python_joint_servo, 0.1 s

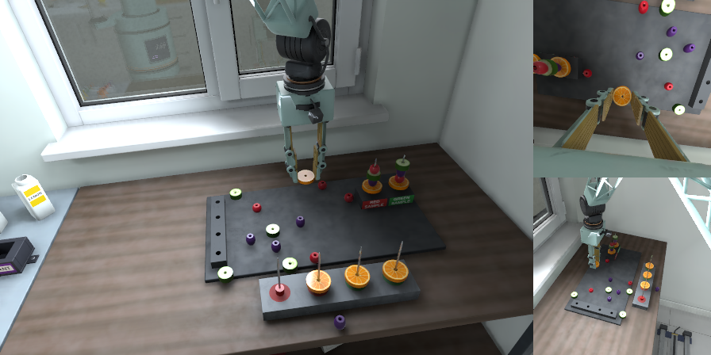R joints 10 54 87 0 37 -42, 910 -150 105, 3 0 -100, -53 85 -2, 45. Torso joints 234. Base. Camera 218 -412 659, 69 38 -61, 43 -90 -7
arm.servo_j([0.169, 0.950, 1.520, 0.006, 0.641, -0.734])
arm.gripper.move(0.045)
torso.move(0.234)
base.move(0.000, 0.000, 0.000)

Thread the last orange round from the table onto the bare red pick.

arm.servo_j([0.191, 0.892, 1.629, 0.001, 0.620, -0.750])
arm.gripper.move(0.040)
